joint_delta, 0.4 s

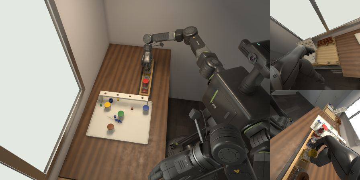R joints 98 101 -116 70 133 -79 -107, 231 -615 128, 0 0 -100, 42 91 0, 25, tips 15 25 125, 24 65 126, 6 64 125, -10 40 65, -21 39 58. L joints 109 39 -54 87 74 -113 40, 478 234 560, 0 0 -100, -100 0 0, 96, tips 15 12 123, 21 -106 124, 4 -106 125, -13 -107 122, -28 -104 102. Torso joints 352. Base. Camera 618 339 1154, -17 -59 -79, -96 28 0

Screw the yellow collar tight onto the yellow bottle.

R494587526603469654720484t502518495i498490498m500494497r500500496l501501496 L500501500501500500500500 B500500500
